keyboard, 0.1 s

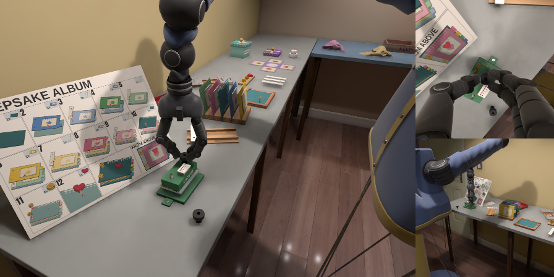R -62 416 587, 1 100 0, 100 -1 3, 15, tips 0 -20 176, 15 17 178, -15 18 177. Base. Camera 509, 1 54 84, 100 -1 0

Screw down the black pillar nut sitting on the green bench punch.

> w1 e10 x15 middle 0 1 1
